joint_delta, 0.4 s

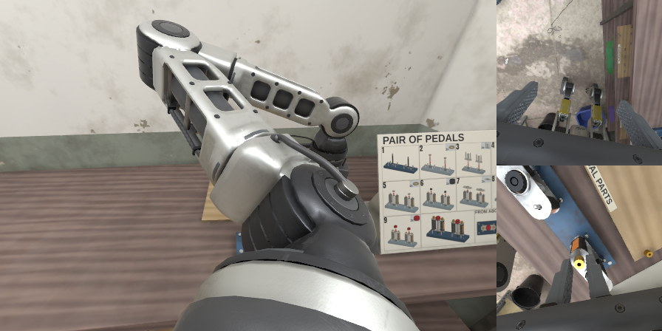R joints 118 29 78 138 75 70 -165, 7 -464 137, 0 0 -100, -4 -100 0, 20. L joints 136 21 -114 76 -48 97 -132, 452 109 357, 0 0 -100, 0 -100 0, 110. Torso joints 412. Base. Head -74 32. Camera 64 -87 457, 23 -82 -52, -96 -27 0

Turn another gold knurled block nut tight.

R500500500501501500499488 B500500500 E501500
